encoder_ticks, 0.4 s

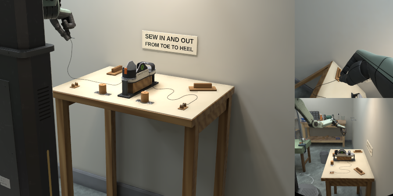R joints -57 29 67 -50 -80 53, 568 434 1003, 22 -29 -93, 98 2 22, 0, tips 18 47 150, 22 63 151, 8 53 82, -13 49 72. Torso joints 817. Base. Camera -888 -977 1380, 79 52 -33, 55 -83 1
1405,2382,2810,1480,1135,2652,0,18,47,150,22,63,151,8,53,82,-13,49,72,817,0,0,2048

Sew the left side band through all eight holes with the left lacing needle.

1451,2259,2879,1382,1210,2695,0,19,54,147,23,57,149,8,53,82,-13,49,72,817,0,0,2048
